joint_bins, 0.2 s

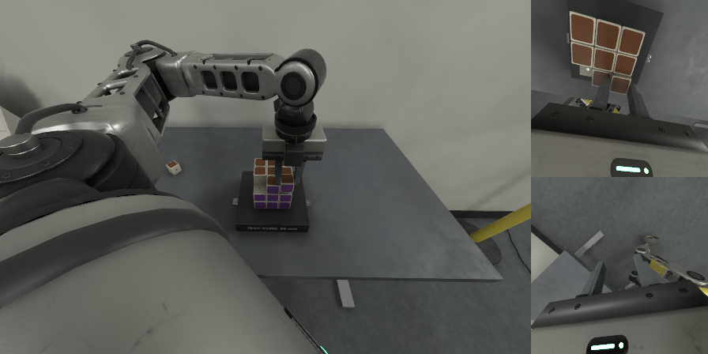R joints 121 78 -105 122 104 -100 -66, 339 -325 1011, 0 0 -100, -94 -34 0, 51. L joints 89 63 -82 132 95 -96 114, 323 218 949, 0 0 -100, 71 -71 0, 30. Torso joints 373. Base. Head 46 47. Camera 96 57 1246, 48 49 -73, 72 -70 0

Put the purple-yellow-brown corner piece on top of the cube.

128 128 128 128 128 128 128 117 127 128 128 128 127 129 127 105 128 128 128 128 128 128
